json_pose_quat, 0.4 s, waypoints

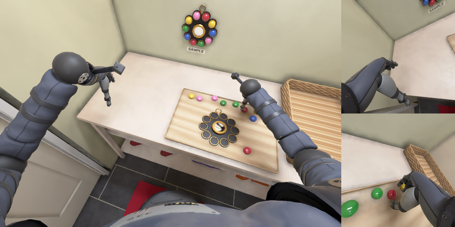R 530 -463 846, 0 0 -100, 31 -95 0, 31, tips 15 15 125, 15 79 126, 6 44 74, -10 40 66, -21 39 60. L 535 170 1047, 0 0 -100, -100 0 0, 96, tips 15 12 123, 21 -106 124, 4 -106 125, -13 -107 122, -28 -104 102. Camera 120 -9 1480, 55 -7 -83, -13 -99 0
{"right": {"position": [0.530, -0.463, 0.846], "rotation": [0.001, 0.987, 0.159, 0.000], "gripper": 0.031, "thumb": [0.015, 0.015, 0.125], "index": [0.015, 0.079, 0.126], "middle": [0.006, 0.044, 0.074], "ring": [-0.010, 0.040, 0.066], "little": [-0.021, 0.039, 0.060]}, "left": {"position": [0.535, 0.170, 1.047], "rotation": [0.000, 0.707, -0.707, 0.000], "gripper": 0.096, "thumb": [0.015, 0.012, 0.123], "index": [0.021, -0.106, 0.124], "middle": [0.004, -0.106, 0.125], "ring": [-0.013, -0.107, 0.122], "little": [-0.028, -0.104, 0.102]}}

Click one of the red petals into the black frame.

{"right": {"position": [0.529, -0.462, 0.827], "gripper": 0.017, "thumb": [0.016, 0.027, 0.123], "index": [0.016, 0.067, 0.124], "middle": [0.006, 0.044, 0.072], "ring": [-0.010, 0.040, 0.064], "little": [-0.021, 0.039, 0.058]}, "left": {"position": [0.536, 0.169, 1.046]}}
